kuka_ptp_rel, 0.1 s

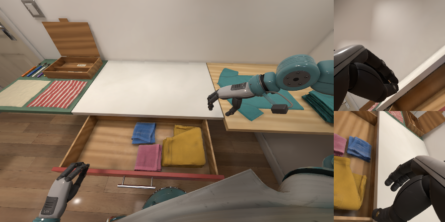R joints 59 100 -54 138 94 -45 -4, 371 -306 270, 0 0 -100, 74 68 0, 49, tips 15 15 124, 21 79 125, 4 79 126. L joints 1 79 -67 130 -98 -63 134, 340 244 160, 75 -29 -60, -56 21 -80, 0, tips 15 -44 122, 21 -54 124, 4 -53 124. Torso joints 241. Base. Head -17 52. Camera 167 -22 620, 59 -18 -79, -29 -96 0

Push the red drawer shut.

R: PTP_REL {A1 2.70, A2 1.56, A3 -2.49, A4 -1.09, A5 2.42, A6 -0.21, A7 -2.69}
R: GRIP(49.5)
L: PTP_REL {A1 -1.29, A2 -1.39, A3 -1.14, A4 -1.26, A5 -1.82, A6 -1.54, A7 -0.07}
L: SET_index({index_x 0.9, index_y 1.9, index_z -0.3})
L: SET_middle({middle_x 0.0, middle_y 2.6, middle_z -0.2})
